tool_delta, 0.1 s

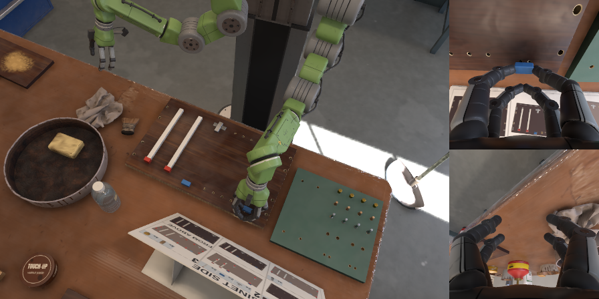R -447 969 943, -30 94 -16, 50 1 -87, 72, tips 18 -44 146, 18 44 146, -18 44 146, -18 -44 146. L 94 1013 350, -12 96 -25, 91 0 -42, 24, tips 18 19 146, 18 -21 146, -18 -6 146, -18 4 146. Base. Camera 1064, 2 87 50, 100 -3 0

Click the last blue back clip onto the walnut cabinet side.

R500500500500500500501t500500500i500500500m500500500r500500500 L501500505500500499486t500478490i500531485m500531481r500469480 B500500500
